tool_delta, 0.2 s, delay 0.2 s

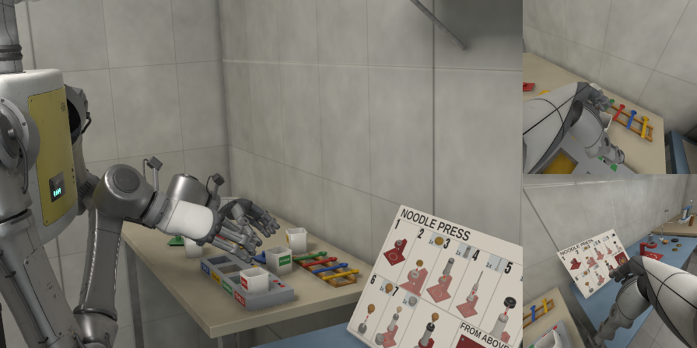R -91 390 1209, 40 69 60, 84 0 -55, 104, tips 9 -10 133, 25 112 135, 6 113 135, -11 113 131. L -16 485 1556, 69 68 -26, -35 0 -94, 86, tips 10 0 134, 25 -102 135, 6 -102 135, -11 -102 131. Base. Camera 612, -1 21 98, 100 6 0

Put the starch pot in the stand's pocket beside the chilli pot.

R500500500t500500500i500500500m500500500r500500500 L497485503526499476499t500499499i500500500m500500500r500500500
